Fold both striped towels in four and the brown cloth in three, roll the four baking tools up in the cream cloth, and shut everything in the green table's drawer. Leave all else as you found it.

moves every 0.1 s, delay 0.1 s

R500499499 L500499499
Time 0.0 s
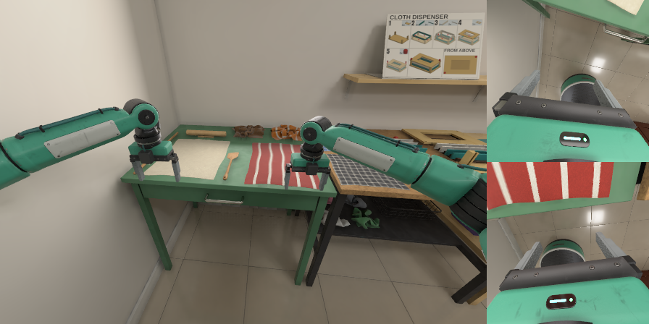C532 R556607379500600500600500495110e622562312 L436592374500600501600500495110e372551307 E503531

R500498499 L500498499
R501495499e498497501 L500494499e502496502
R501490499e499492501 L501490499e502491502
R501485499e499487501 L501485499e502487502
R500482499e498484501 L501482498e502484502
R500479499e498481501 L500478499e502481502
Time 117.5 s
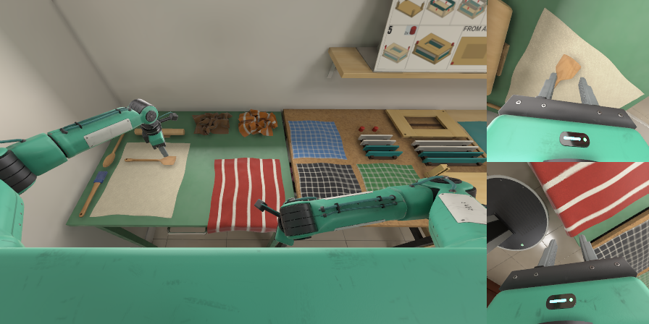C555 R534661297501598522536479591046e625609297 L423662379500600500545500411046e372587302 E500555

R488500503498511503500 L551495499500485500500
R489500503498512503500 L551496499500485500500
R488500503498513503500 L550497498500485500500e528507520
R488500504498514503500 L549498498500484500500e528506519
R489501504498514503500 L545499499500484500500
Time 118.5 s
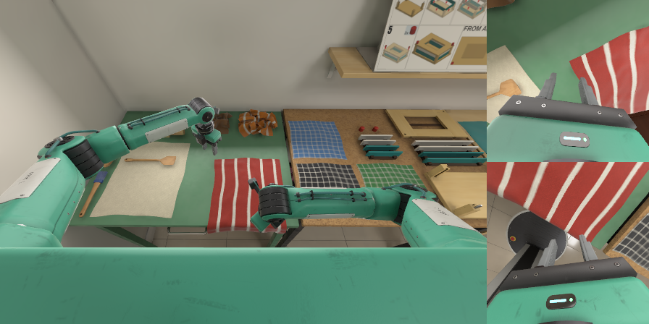C555 R522662302501599513576491564046e614619297 L470661378500600499585500447046e398595318 E500555

R488501505498516502500 L543506499501485500500e535508511
R488501505498516502500 L541506499500484500500e536508510
R488501506498517502500 L538507498500484500500e534508508
R489501505498516502500 L535507499500485500500
R489502504498516502500 L532508499501485500500
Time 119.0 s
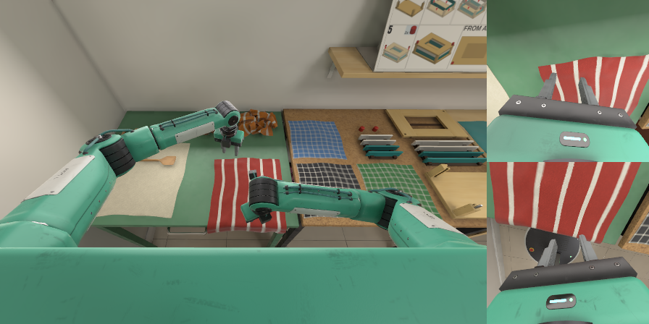C555 R516663306501600508593496537046e607625295 L492665378499600499596500474046e415599323 E500555

R489503504498516502500e489507498 L529508499501486500500
R489503504497516501500 L525510498500487500500
R490504503497515501500 L520512498500490500500
R491505502497513501500 L514513499501494500500
R493504501497511501500 L510512499501497500500
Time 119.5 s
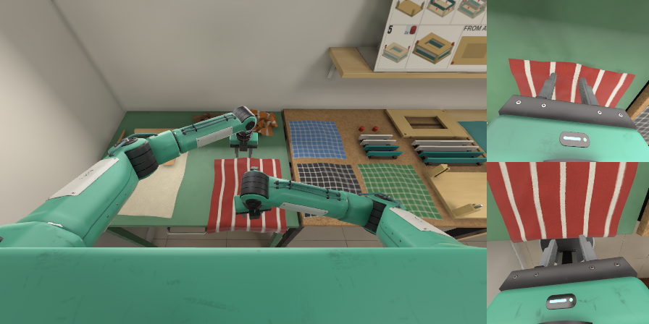C555 R510665308500600503600500510046e600630294 L505671378499600499600501496046e430603324 E500555

R496503501498508500500e496499503 L507509499500498500500
R497502500499505500500e499496506 L503506499
L501502499
hold
hold
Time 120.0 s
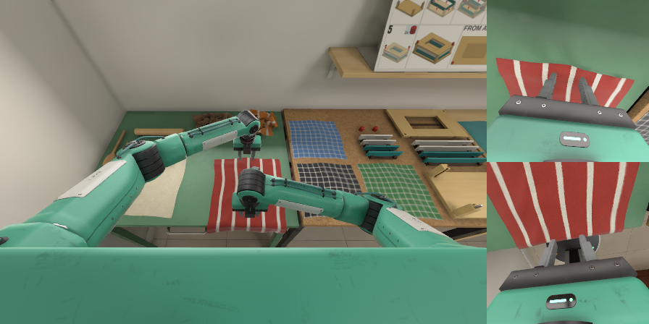C555 R508666308500600500600500499046e598631294 L508675378499600499600501499046e434605323 E500555

hold
hold
hold
L499499499
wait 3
L500501499
L500503500501499499500
L500504500
L500505501
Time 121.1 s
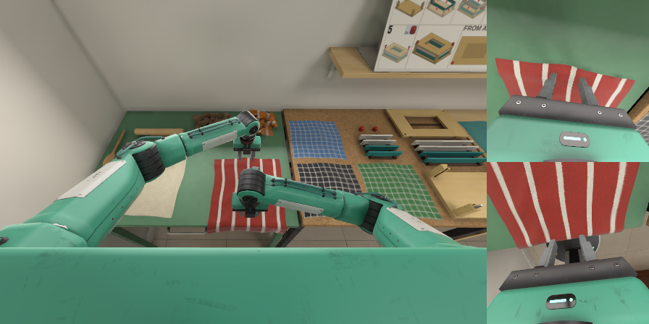C555 R508666308500600500600500499046e598631294 L508676378500600500600500499046e434606323 E500555

L501506501
L501506500
L500505500
L500504500
hold
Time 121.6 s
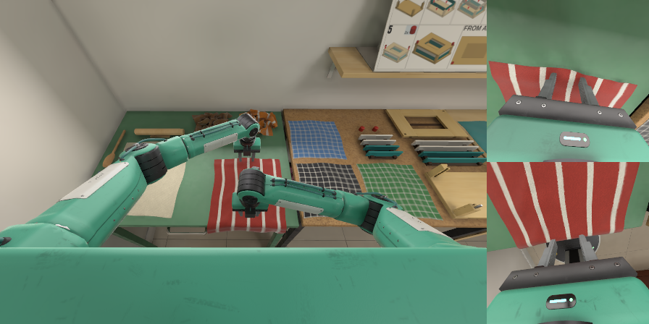C555 R508666308500600500600500499046e598631294 L508679379500600500600500500046e435607322 E500555

hold
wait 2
L500500499
L500502499
L500502499
L499502499
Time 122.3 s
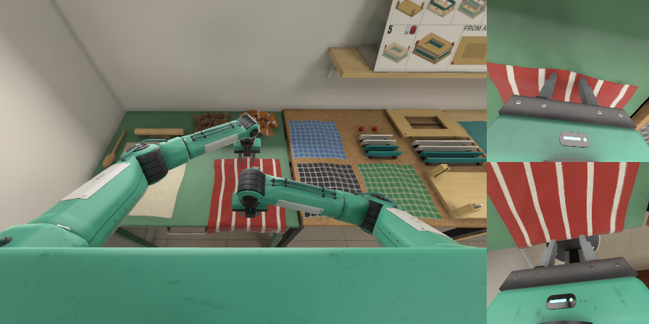C555 R508666308500600500600500499046e598631294 L508680379500600500600500500046e436608322 E500555

hold
hold
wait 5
L499502501
L499502504
L500502509
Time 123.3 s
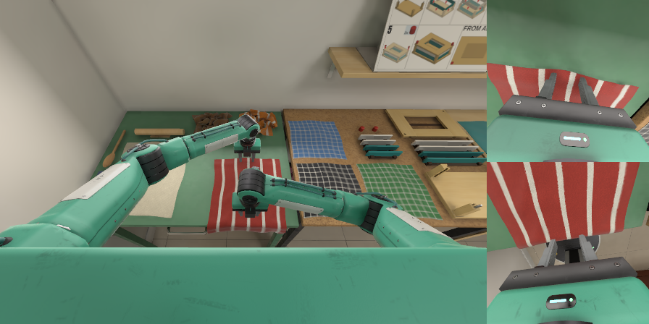C555 R508666309500600500600500499046e598631294 L508681380500600500600500500046e437607322 E500555

L500502513
L499501517
L499501522
L499501524
L499501524
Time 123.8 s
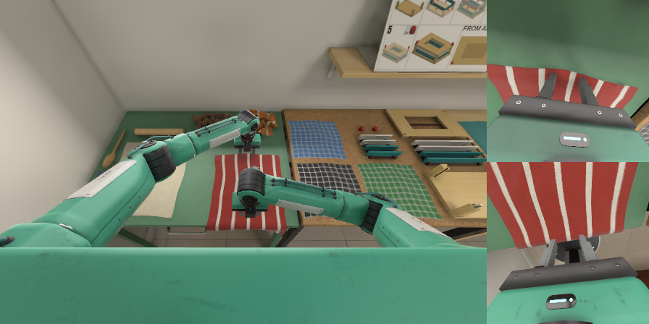C555 R508666309500600500600500499046e598631294 L508681389500600500600500499046e445604324 E500555

L499501522
L499501520
L499501516
L499501511
L499501507
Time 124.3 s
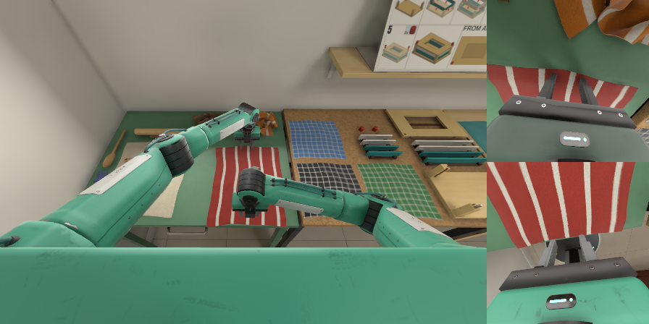C555 R508666309500600500600500499046e598631294 L508681398500600499600500500046e456600325 E500555

hold
hold
hold
R499503500
R498508501
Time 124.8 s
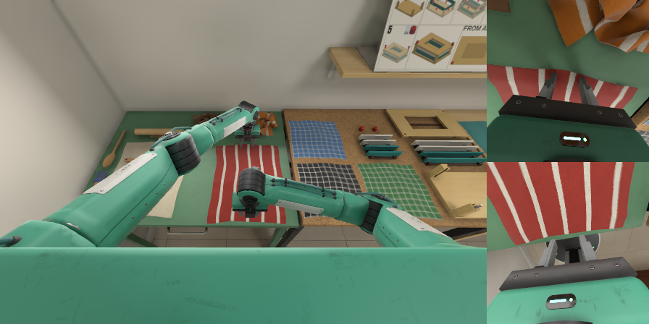C555 R508666309500600500600500499046e598631294 L509681400500600500600500499046e460599325 E500555

R497513502
R496515502
R496516502
R496516503
R497513503
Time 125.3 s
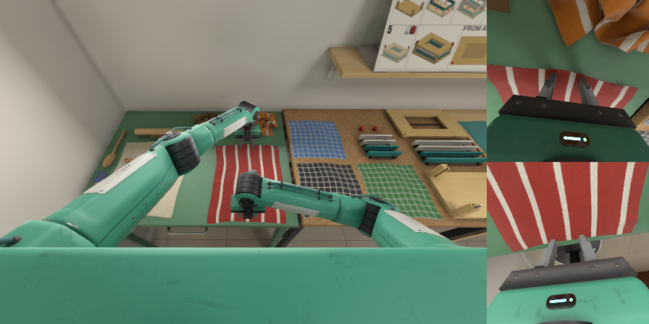C555 R507674310500600500600500499046e597632293 L509681400500600500600500499046e460599325 E500555

R498510501
R498505500
hold
hold
R500499500500500499500
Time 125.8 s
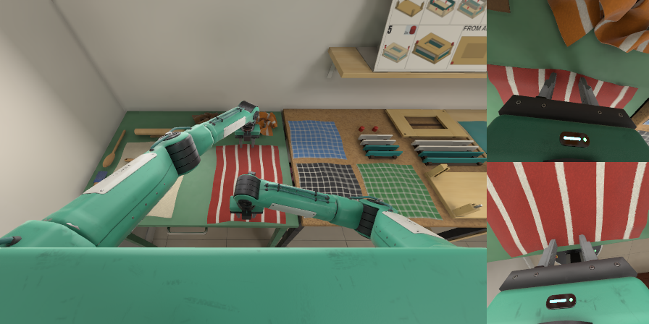C555 R506678311500600500600500499046e597633292 L509681400500600500600500499046e460599325 E500555

hold
hold
R500505499
R500509498501500501500
R500507498
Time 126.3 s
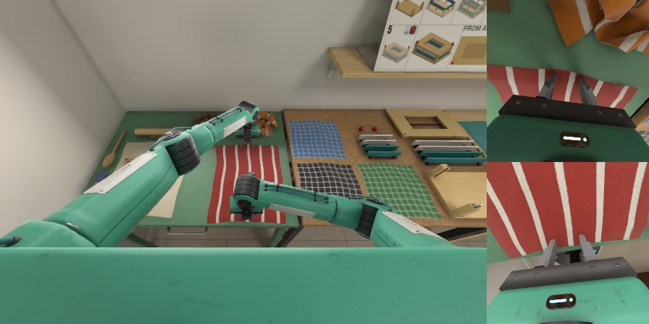C555 R506680311500600500600500499046e597633291 L509681400500600500600500499046e460599325 E500555

hold
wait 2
R499501500
hold
R500502499
R500502499
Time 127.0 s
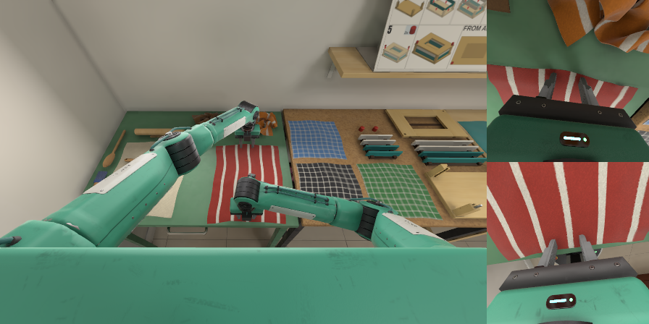C555 R506681311500600501600500499046e597634291 L509681400500600500600500499046e460599325 E500555

R500502499
R500502499
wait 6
R500502500500500500497 L499501498500500500497
hold
hold
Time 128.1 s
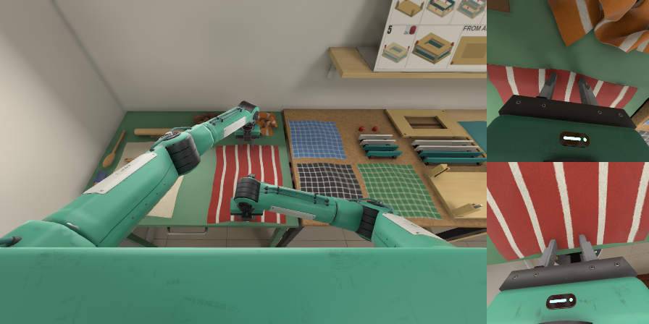C555 R506681311500600501600500499043e597634291 L509681401500600500600500499043e460599325 E500555

R500502499500500500497 L498502498500500500497
hold
R500502499500500500497 L498502498500500500497
hold
R500502499500500500497 L498502498500500500497
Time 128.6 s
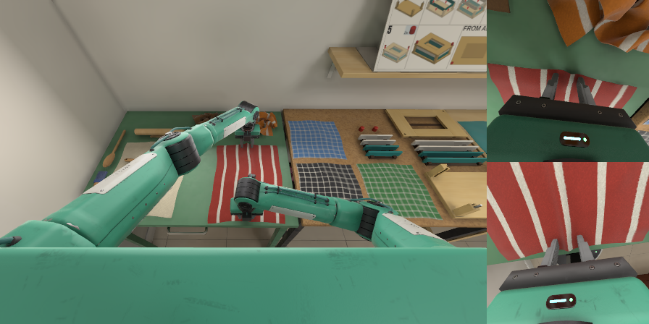C555 R506681311499600500600501499037e597634291 L509681401500600500600500499038e460599325 E500555

hold
R500502499500500500497 L498502498500500500497
hold
R499502499500500500497 L499502498500500500497
hold
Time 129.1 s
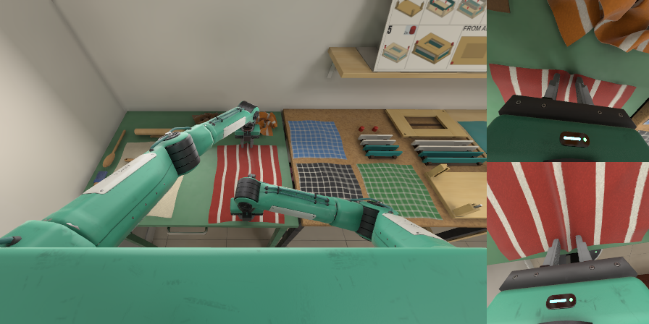C555 R506681311499600501600501499029e597634291 L508681401500600500600500499030e460599325 E500555

R500502499500500500497 L498502498500500500497
hold
R500502499500500500497 L498502498500500500497
hold
R500502499500500500497 L499502498500499500497
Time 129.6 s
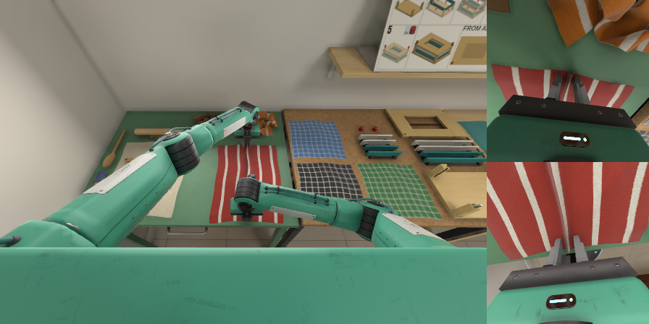C555 R506681311499600501600501500024e597634291 L509681401500600500600500499024e460599325 E500555

hold
R500502499500501500497 L499502498500500500497
hold
R500502499500500500497 L498502498500500500497
hold
